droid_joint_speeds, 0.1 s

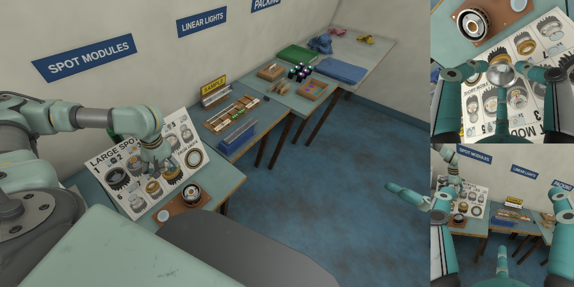R joints 16 29 31 132 -105 102 -130, 386 -218 485, 43 90 -8, 87 -44 -22, 142, tips 0 -82 147, 71 41 147, -71 41 147. L joints 64 74 -83 136 100 -102 72, 327 347 218, 5 6 -100, -93 37 -3, 47, tips 0 31 146, 27 -16 147, -28 -17 147. Torso joints 485. Base. Head 25 50. Camera 94 33 757, 58 27 -77, 42 -91 0

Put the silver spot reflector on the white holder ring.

[0.00, 0.00, 0.00, 0.00, 0.00, 0.00, 0.00, 0.00, 0.000, 0.000, 0.000, 0.000, 0.000, 0.000, 0.000, 0.000, 0.000, -0.23, -0.50, -0.12, -0.25, -0.30, 0.13, 0.93, 0.77, 0.000, 0.000, 0.000, 0.000, 0.000, 0.000, 0.001, 0.011, -0.006, 0.000, 0.000, 0.000, 0.00, 0.00, 0.00]
